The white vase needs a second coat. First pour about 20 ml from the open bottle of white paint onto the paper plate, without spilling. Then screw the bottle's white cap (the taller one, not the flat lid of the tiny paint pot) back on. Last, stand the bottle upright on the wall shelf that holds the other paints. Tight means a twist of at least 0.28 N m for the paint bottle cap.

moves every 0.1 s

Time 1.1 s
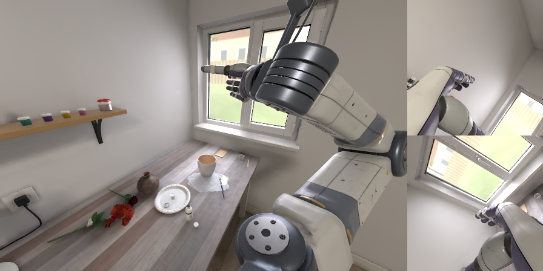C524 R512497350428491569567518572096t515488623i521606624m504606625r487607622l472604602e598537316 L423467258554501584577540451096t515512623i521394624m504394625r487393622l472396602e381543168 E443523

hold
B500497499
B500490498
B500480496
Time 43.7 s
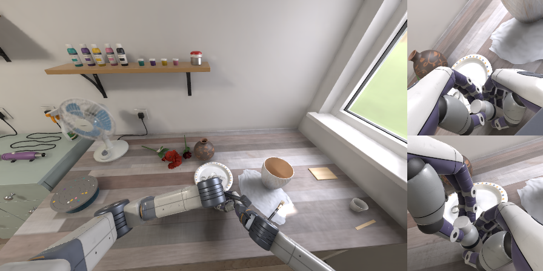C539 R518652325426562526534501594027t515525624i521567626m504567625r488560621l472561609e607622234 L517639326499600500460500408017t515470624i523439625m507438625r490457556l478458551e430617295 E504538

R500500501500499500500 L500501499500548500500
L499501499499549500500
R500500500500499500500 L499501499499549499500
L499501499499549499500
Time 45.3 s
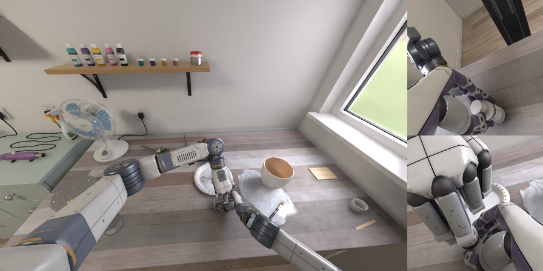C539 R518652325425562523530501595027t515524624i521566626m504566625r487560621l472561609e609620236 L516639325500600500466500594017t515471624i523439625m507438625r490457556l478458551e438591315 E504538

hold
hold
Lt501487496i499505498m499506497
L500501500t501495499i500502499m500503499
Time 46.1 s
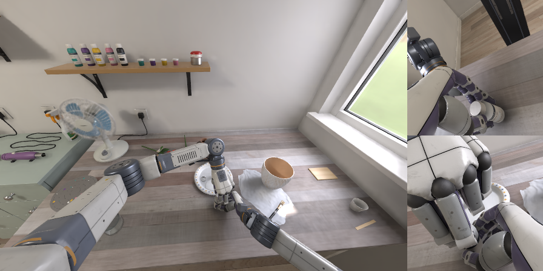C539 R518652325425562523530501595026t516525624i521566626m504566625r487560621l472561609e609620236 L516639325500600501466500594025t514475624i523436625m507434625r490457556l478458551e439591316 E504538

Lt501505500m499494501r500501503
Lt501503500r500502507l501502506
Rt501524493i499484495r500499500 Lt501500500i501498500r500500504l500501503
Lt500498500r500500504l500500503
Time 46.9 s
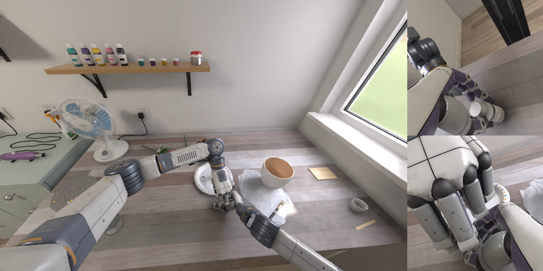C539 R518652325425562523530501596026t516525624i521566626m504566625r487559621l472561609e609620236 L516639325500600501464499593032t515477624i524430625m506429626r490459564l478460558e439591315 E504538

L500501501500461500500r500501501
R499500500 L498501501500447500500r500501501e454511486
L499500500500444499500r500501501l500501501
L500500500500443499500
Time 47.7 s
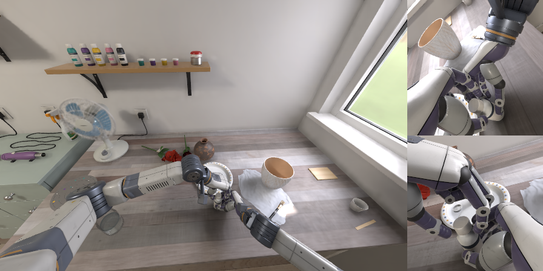C539 R518652325425562523530501596026t516525624i521566626m504566625r487559621l472561609e609620236 L516640325499600500404499472032t515477624i524430625m506429626r490460566l479461560e414602303 E504538

L501500501501443500500e514530481
L501500501501444500500
L501500501501443500500m500502499
L501500501501442500500t500496500i500504500m500506499
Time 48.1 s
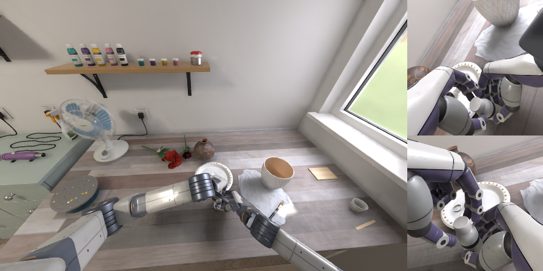C539 R518652325425562523530501596026t516525624i521566626m504566625r487559621l472561609e609620236 L516640326500600499452499412032t515477624i524430625m506430625r490460566l479461560e423614295 E504538

L501500501500442501500m500505500
L500500500500456501500m500504500
L500500499501478501500t500497500i500504500m500504500
Lt500497500m500505500
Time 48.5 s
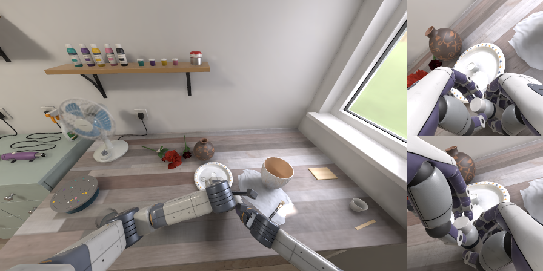C539 R518652325425562523530501596026t516525624i521566626m504566625r487559621l472561609e609620236 L516640326500600500500500400022t515472624i524435625m506436625r490460566l479461560e438621291 E504538

Lt500497500i500504500
Rt501524493m500493498r500499500 Lt500496500i500504500m500504500
Lt500496499i499502500m500502499
Lt501485496i498506498m500506497r500500497l500499498
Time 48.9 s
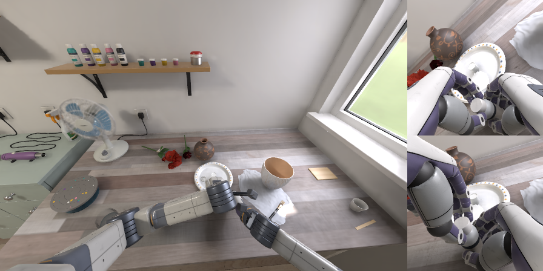C539 R518652325425562523530501596026t515525624i521566626m504567625r487559621l472561609e609620236 L516640326500600500500500400018t515471624i524436625m506439625r490460566l479461560e439621291 E504538

Lt502475491i498511496m499511495l501500497
Lt503472489i498513495m499513494r500500497l501499497
L500500500500502500500t503471489i498515495m499514494r500500497l501499497
R500500500500499500500 L501500500500512500500t504471489r500500497e487494506
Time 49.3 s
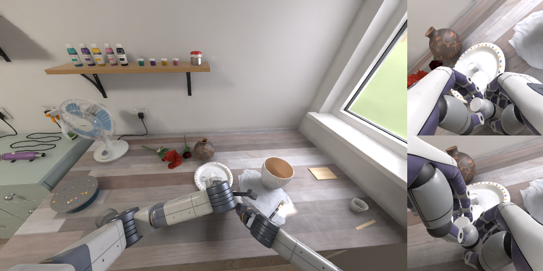C539 R518652325425562522530501596026t515525624i521566626m503567625r487559621l472561609e609620236 L516640326500600500497500400015t515469624i524437625m505440625r490460562l479460556e438621291 E504538

L500500500500524500500t504471488i498516495m500514494r500500497l500500498
R500500500500499500500 L500500501500536500500t503470487i498516494r500500497l500500498
R499500500500499500500 L500500501499544500500l500500498
L500500500499548500500r500499497l500499498
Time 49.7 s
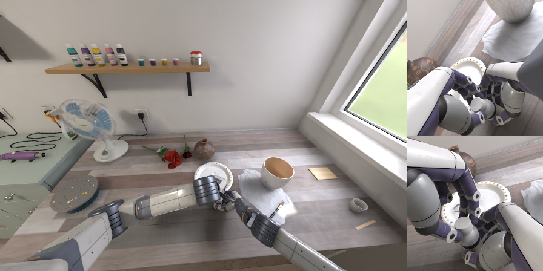C539 R518652325424562521528501596026t515525624i521566626m503567625r487559621l472561609e610619237 L517640326498600500447499415015t516469624i524437625m505441625r490460559l479460553e427616295 E504538

R500501501500499500500 L500501500500549499500l500499498e464474512
R500500501500499500500 L501501500500549499500
R500500501500499500500 L501501500499548499500r499499499l500499499
L501501499499548499500
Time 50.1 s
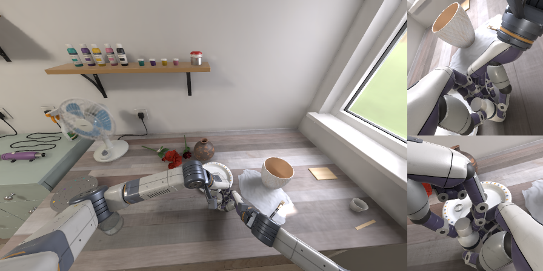C539 R518652325424562521527501596026t515524624i521566626m503566625r487559621l472561609e610619237 L517640326499600501406499467015t516469624i524437625m505441625r490459557l478458551e415605301 E504538

R500501501500499500500 L500501500499548499500
L500500499499549499500t501470487r500499499
R500500501500499500500 L500500499499549500500
R501500501 L501501499499548500500
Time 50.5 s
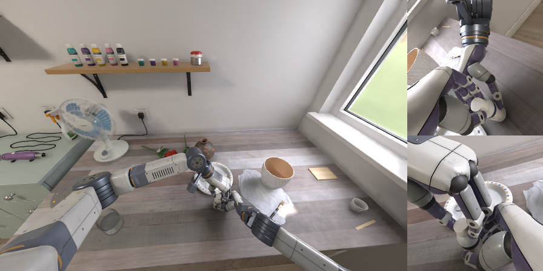C539 R518652325424562520526501597027t515524624i521565626m503566625r487559621l472561609e611619237 L517640326499600501406499534015t516469624i524437625m505441625r490458556l478458551e418597308 E504538

R501500501500499500500 L501500499500549500500
L500500499500549500500
R501500501500499500500 L500500499500547500500
R501500501499498500500 L500500499499540500500
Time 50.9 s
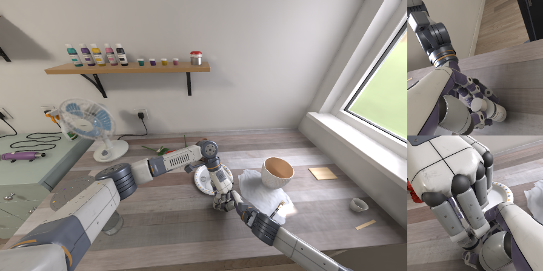C539 R517652325424562519525501597027t515524624i521565626m503566625r487559621l472561609e611618238 L517640325501600501447500585015t516469624i524437625m505441625r490458556l478458551e432593313 E504538

L500500499500530501500
Rt501525493i499486496m500494498r500499500 L499500500500517501500
L499500500
L499500500500501500500
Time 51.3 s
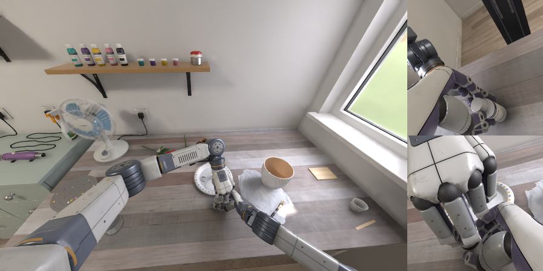C539 R517652325423562518524501597027t515524625i521565626m503566625r487558621l472561609e611618239 L517640325501600500466500594014t516469624i524437625m505441624r490458556l478458551e440591315 E504538

R501501500500500500500
R502501500
Lt500472488m500511495r500499500
Lt499486496i499508498m500505498
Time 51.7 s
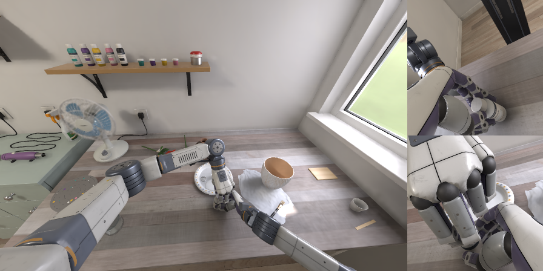C539 R517652325423561518524501597027t515524625i521565626m503566625r487558621l472561609e611618239 L517640325501600500466500594015t516469624i524437625m505441624r490457556l478458551e440591315 E504538

Lt500501500i500499500m500499500r500501500
Lt500502500i500497500m500498500r500501500
Lt500503500i500495500m500496500
Lt500507500i500492500m500490500r500501502l500501502
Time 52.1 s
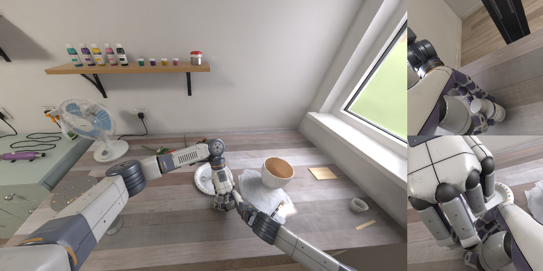C539 R518652325423562518524501597027t515524625i521566626m503566625r487558621l472561609e612618239 L517641325501600500466500594022t516472624i524433625m505438625r490458556l478458551e440591315 E504538

L500500500t500507500i500495500m501489500r500501504
Lt499505500i499498500m501492500l501502505
Lt499501500m501498500r500501506l500501504
Ll500500503
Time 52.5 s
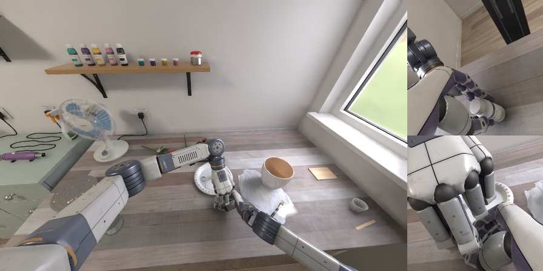C539 R518652325423562518524501597026t515524625i521566626m503566625r487559621l472561609e612617239 L517641325501600500466500594034t515478624i524430625m506429625r490460562l478460556e440591315 E504538

Lt500499500r500500504l500500503
Lt500499500r500500502
Lr500500502
L500501500500486500500
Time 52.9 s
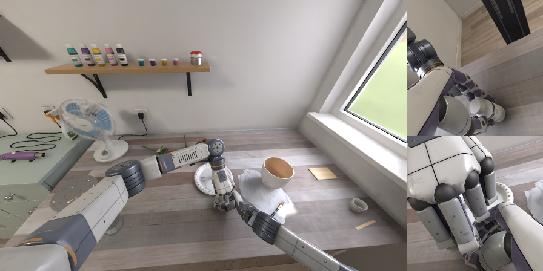C539 R518652325423562518524501597026t515524625i521566626m503566625r487559621l472561609e612617239 L517641325501600500465500594032t515477624i523430625m506429625r490460565l478460559e439591315 E504538

L500501500500465500500l501501501
L499500500500449500500
L499499500500444500500e453510484
L500500500500443500500m500500501
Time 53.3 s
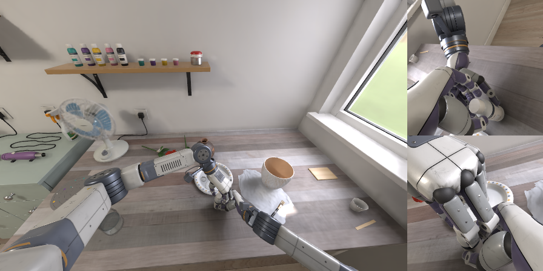C539 R518652325423562518524501597026t515524625i521566626m503566625r487559621l472561609e612617239 L517641325499600501413499549032t515477624i523430625m506430625r490460566l479461559e425596311 E504538

L500500500500445499500
L500500500500446499500e477522476
L500500500501447499500
L500501500501445500500e500530477
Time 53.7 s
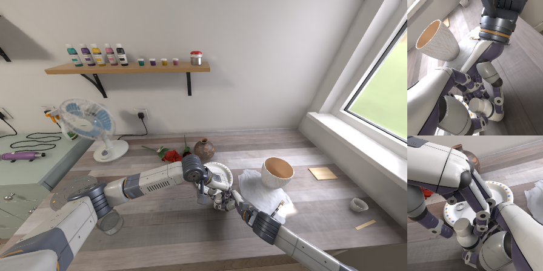C539 R518652325423562518524501597027t515524625i521566626m503566625r487559621l472561609e612617239 L517641325499600500403499476032t515477624i523430625m506430626r490460566l479461559e415603302 E504538

L500500501501444500500
L501500501500443500500
L501499501501443500500
L500500500501443501500t500495500i500505500m500506500
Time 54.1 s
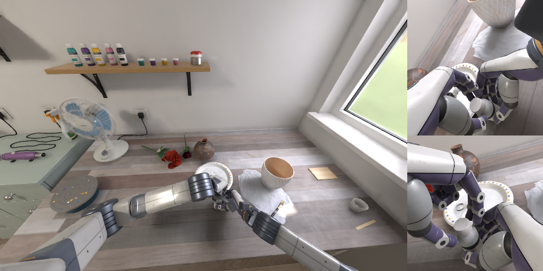C539 R518652325423562518524501597027t515524625i521566626m503566625r487559621l472561609e612617239 L517641325500600499449500414032t515477624i523430625m506430626r490460566l479461559e422615295 E504538

L500500500501443501500
L500500500500453501500t500495500i500505500m500506500
L500500500500473501500t500495500i500505500m500506500
Lt500495500i500505500m500506500
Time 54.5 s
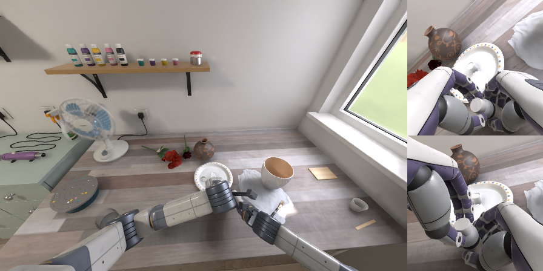C539 R518652325423562518524501597026t515524625i521566626m503566625r487559621l472561609e612617239 L516640326501600499500499400021t515472625i524436626m506437626r490460566l479461559e438622290 E504538

Lt500500499i500503500m500506499
L500500500500500501500t501489497i499504499m500506497r500500499l500500499
Lt503476491i499509496m499510494r500500497l500500498
Lt504466486i498514494m499515492l500500497
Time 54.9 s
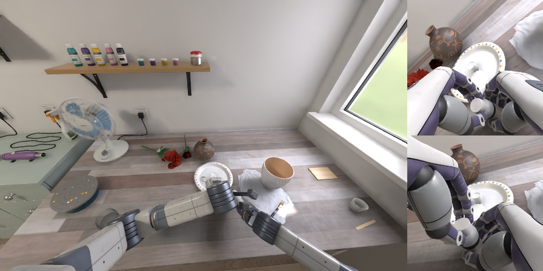C539 R518652325423562518524501597026t515524625i521566626m503566625r487559621l472561609e612617239 L516641325500600500500500400018t515470624i524438625m506437626r490460564l479461558e439622290 E504538

Lm499516492r500500497
L500500500i498514495m499518492r500500497l501499497
L500500500500501500500t503476491i498511496m499515493r500500497
L500500500500508500500t502479493i498510497m499514494r500500497l501499498e491495504
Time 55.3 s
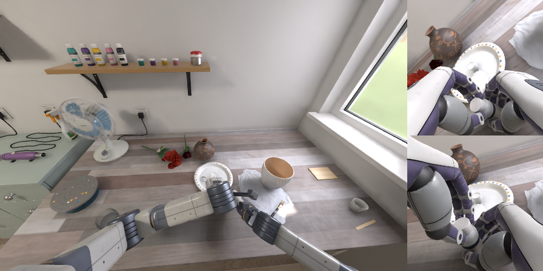C539 R518652325423562518524501597026t515525625i521566626m503566625r487559621l472561609e612617239 L516641325500600500499500400017t515469624i524438625m506437626r490460561l479460555e439622290 E504538

L500500500500518500500r500500497l500500498
R500500501500499500500 L500500501499528500500l500500498
L500500500499534500500t502477492i498511496r500499497l500500498
R499500500500499500500 L500501500500537500500l500499498
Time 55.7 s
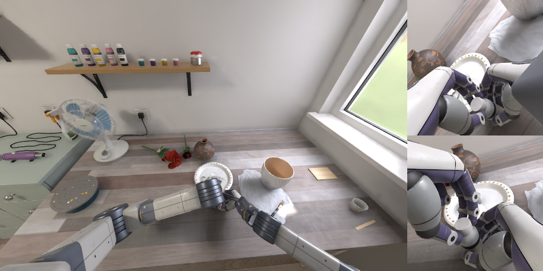C539 R518652325423562517523501597026t515524625i521566626m503566625r487559621l472561609e612617239 L516641326499600500460499409017t517470624i524437625m505439625r491460558l479460552e430619293 E504538

R499500500500499500500 L500501499500539499500t501475491i498513496e466481510
L500501499499539499500t500473490i497515495m500513494r499499499
R499501501500499500500 L500501500499538499500t499470488i497517494m500513494r499498499l500499499
L501501500499530499500t496471488i497518493
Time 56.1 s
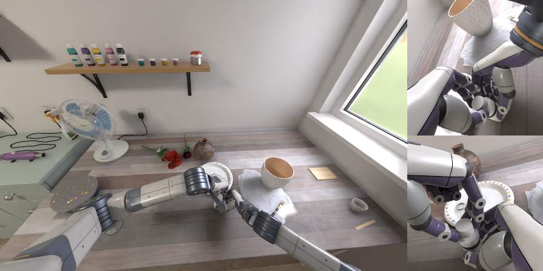C539 R518652325423562517522501597026t516524625i521565626m503566625r487558621l472561609e613617240 L516641326499600501419500442014t522468624i523435626m504443624r490458556l478459551e418611297 E504538

L501500499499520499500t494472488i498519493m501510495
R499500501500499500500 L501500499499515499500t492472488r500499500
Rt499525492i500487496r501499500 L500501499500514500500
L500501499500513500500t490472488m501508496
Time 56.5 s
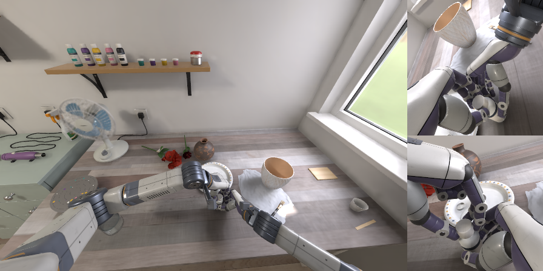C539 R518652325423562516522501598026t516523625i521565626m503565624r487558621l472561609e613616240 L516641326499600501408500460013t523467624i524435626m505444624r490457556l478458551e415607299 E504538

R500500500500500500500 L500500500500496500500
Lt489472487i497520492m500505497
hold
hold
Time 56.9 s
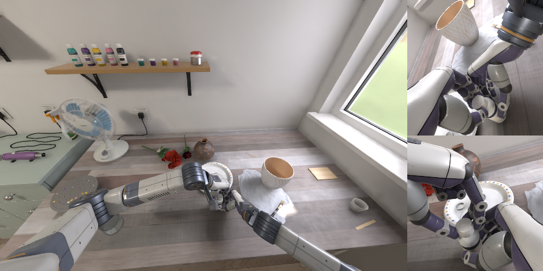C539 R518652325424562517523501597026t516524625i522565626m503565625r488558621l472561609e613617239 L517641326500600501411500455012t520467624i523435626m505444623r490457556l478458551e415607299 E504538

Lt490473488
L500500500499501500500
Rt497525492m501496499 L500500500500504500500t489473488
L500500500500508500500
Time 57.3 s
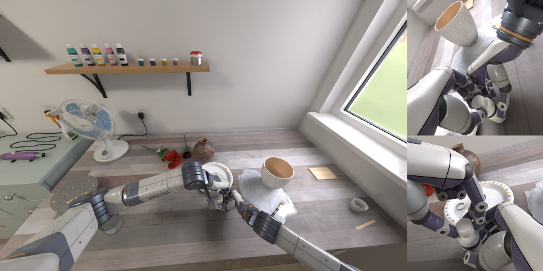C539 R518652325424562517523501597026t516524625i521565626m503565625r488558621l472561609e613617239 L517641326500600501409500457012t518467624i523434626m505444623r490457556l478458551e415607299 E504538

R500500501500498500500 L500500500500512500500
L500500500500513500500
R500500500500498500500 L501500500500514500500
L501500499499513500500t491474488i498521492m501506498
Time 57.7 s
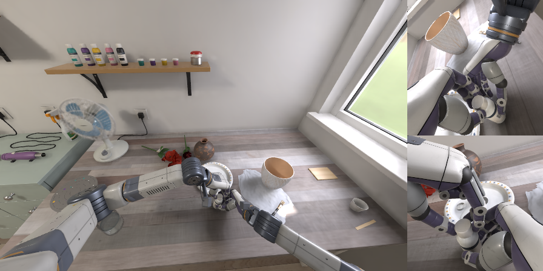C539 R518652325423562516521501598026t516524625i521566626m503565625r488557621l472561609e613616240 L517640326499600501403500474012t517467624i523434626m505444623r490457556l478458551e415604301 E504538

L501500499500511499500
R499500500500498500500 L500500500500508499500m501504499
hold
Lt511481492i498513496m499510496
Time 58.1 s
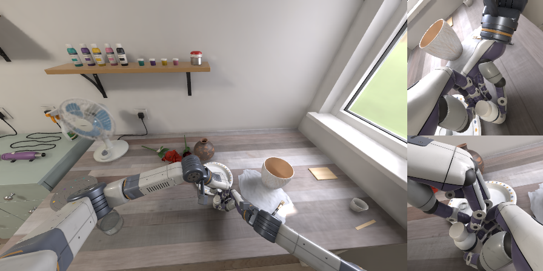C539 R517652325423562515520501598026t512524624i522565626m504566625r488559621l472561609e613616241 L517641326500600501402500482000t506450617i522446622m507442624r490457556l478458551e414603302 E504538

Lt512487495m498513494
Rt503526492r500497499 Lm498515493
L500500500t509487494i499510496m499516492
Rt505525493 Lt508487494
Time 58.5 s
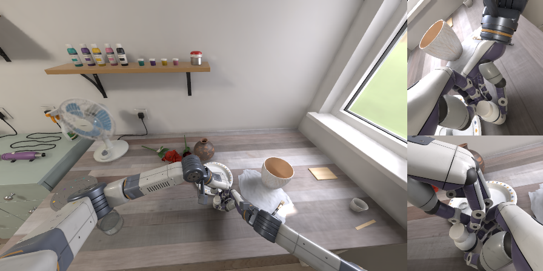C539 R517652325423562515519501598026t511524624i522564626m504566625r487559621l472561609e613616241 L517641326500600501402501483000t511449618i522448623m508443625r490457556l478458551e415603302 E504538

hold
Lt507487494i499510496m496517492
hold
Rt506527492 Lt506492497i499506498m496513494r500500501l500500501
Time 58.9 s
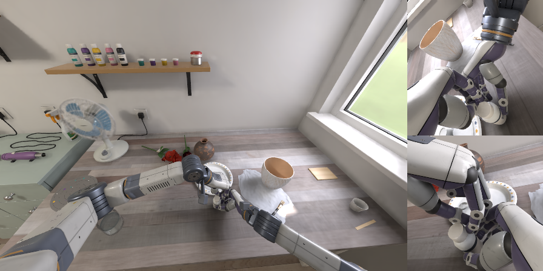C539 R517652325423562515519501598026t512523625i522564626m504565625r487558621l472561609e613615241 L517640326501600501402501483000t511449618i523449623m508443626r490457556l478458551e415603302 E504538

L498501499t504509503i500494501m498501497r500501502l500501503
Lt503525506i501486502m499488500r500502506l501502507
Lt503529506m499487500l501502504
Lt504532506i500486502m500488501l500501502
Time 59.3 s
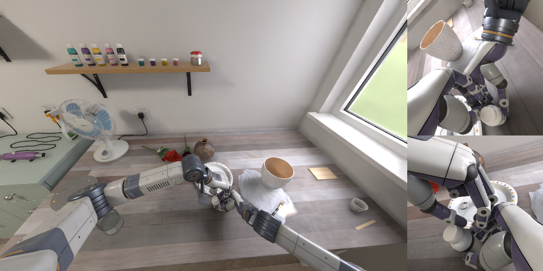C539 R517652325423562515519501598026t513523625i522564625m504566625r488558621l472561609e613616241 L517640326500600501401501483014t511465622i524436625m506435625r490459562l479460556e415603303 E504538

Lt505527503r500500502l500500502
Lt507520502m500495500r500500502
Rt501508497i499494498m500495499l500497500 L500501500500500500500t502503500i500498500m500497499r500500502
Rt498486506i500506503m500502502r500501501l500498500 L499500500t499493500r500500502l500500502
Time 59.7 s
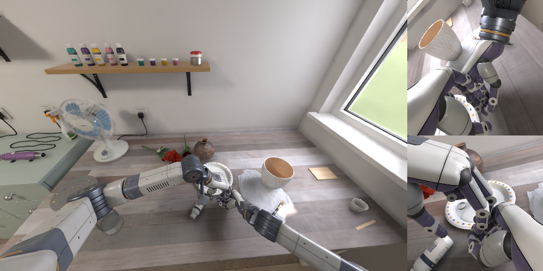C539 R518652325423562514520501598000t516545619i521555623m504560623r488556620l472560610e614615241 L517641326500600501401500483041t517486625i523430626m506430625r490459564l478460558e414603302 E504538

Rt498490506i500502503m500498502r500498501l500494500 Lt498490500r500500502
Rt499493504i500501502m500498501r500497501l500494500 Lm500498501
Rt500503501i500496500m500495500r500496500 Ll501501501
R500500500t500506500i500494500m500495500r500496500
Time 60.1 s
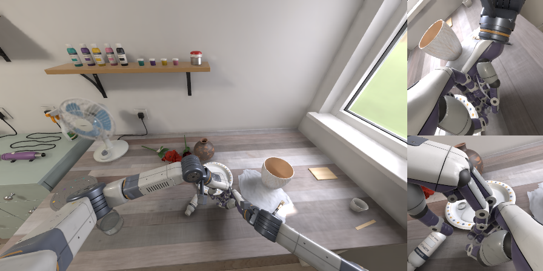C539 R518652325423562514520501598004t515538624i521556626m504557625r488553621l472554610e614615241 L517641326500600501401500483033t515477625i524430625m506429625r490459566l479461560e414603302 E504538

Ri500494500m500495500 L500500500500505500500
Rt500505500i500495500m500495500 L500500500500513500500
R500500500500499500500i500496499m500499500 L500500501500523500500
Rt501512496i500492497m500497499 L501501501500531500500
